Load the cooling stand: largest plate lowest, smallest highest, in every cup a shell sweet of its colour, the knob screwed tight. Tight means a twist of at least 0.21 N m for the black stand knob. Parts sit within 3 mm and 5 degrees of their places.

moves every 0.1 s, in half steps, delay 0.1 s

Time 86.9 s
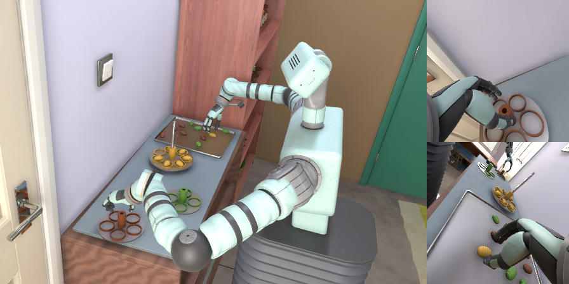C531 R526728663500600500430500429036t513515605i518564605m503564605e606674652 L454720505503593536600500493045t513490604i518432606m504432605e508673419

hold
R500496498
R500496498500496500500
R502496500500488498500
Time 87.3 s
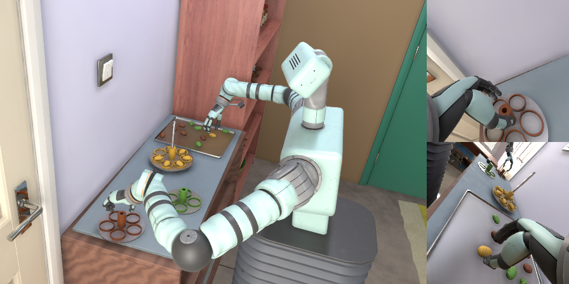C531 R526728663500600500429500429036t513515605i518564605m503564605e606674652 L454720505503593536600500493045t513490604i518432606m504432605e508673419

R504498499498480498500
R504496499498472498500
R504496499499468496500
R502498500499466496500
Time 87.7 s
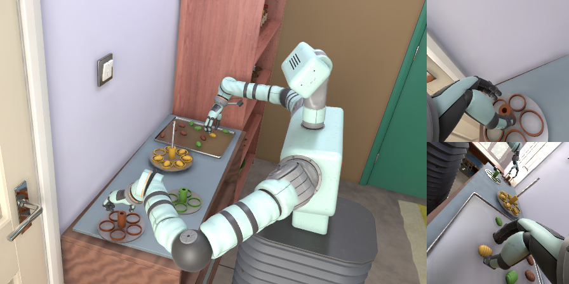C531 R527728664502600499443500418036t513515605i518564605m503564605e599675652 L454720505503593536600500493045t513490604i518432606m504432605e508673419

R502496500497464496500
R504496497497464496500
R504496497499466496500
R504496499499466496500
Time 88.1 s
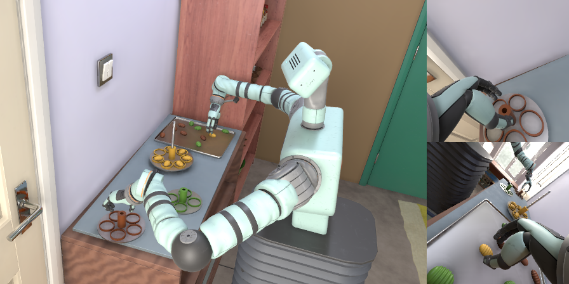C531 R527729664505600498467499406036t513515605i518564605m503564605e590676651 L454720505503593536600500493045t513490604i518432606m504432605e508673419

R504498499501468496500
R504498497502472498500
R502496498500480498500
R502496498500488498500
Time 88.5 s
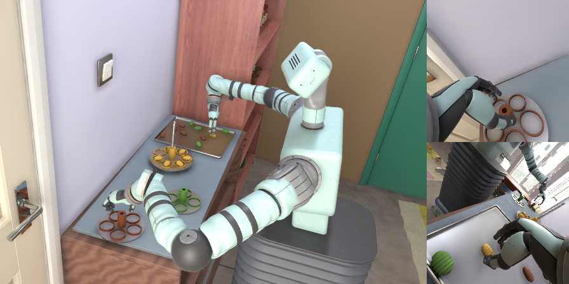C531 R527729664508600499488500401036t513515605i518564605m503564605e585676650 L454720505503593536600500493045t513490604i518432606m504432605e508673419

R502496498500492498500
hold
hold
hold
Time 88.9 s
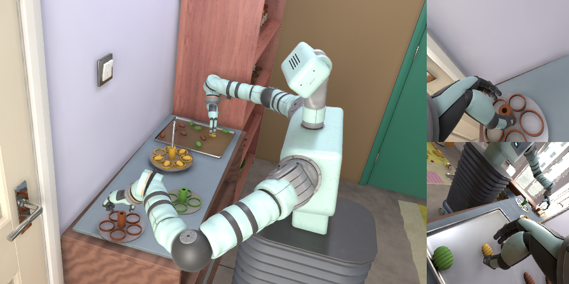C531 R527729664509600499494499400036t513515605i518564605m503564605e582676649 L454720505503593536600500493045t513490604i518432606m504432605e508673419

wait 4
R504510497t500505500i500495500m500495500
R504520497
R504520497502500502500t500505500i500495500m500495500
R502516498t500505500i500495500m500494500
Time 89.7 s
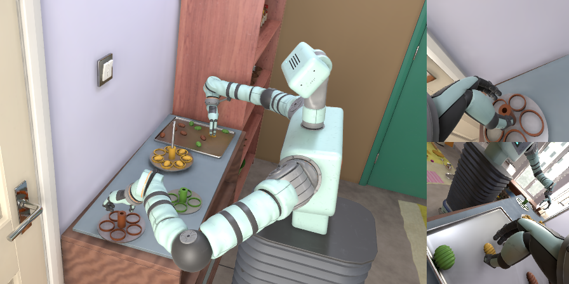C531 R528731664509600499494499400030t513518605i518560605m503560605e582677649 L454720505503593536600500493045t513490604i518432606m504432605e508673419

R501508496t500504500i500495500m500495500
Rt500504500i500495500m500494500
Rt500504500i500495500m500494500
Rt500502500i501500500m500494500
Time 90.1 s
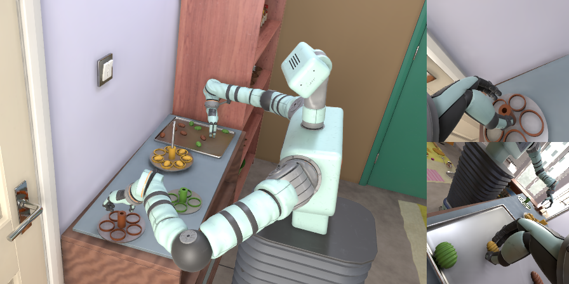C531 R528734664509600500494500400019t513523605i518555605m503554606e582679648 L454720505503593536600500493045t513490604i518432606m504432605e508673419

R502492500i500499499m500499499
R502484500t500507498i500497499m500499499
R502470498t500509498i499495499
R504460497t500507498m500498499
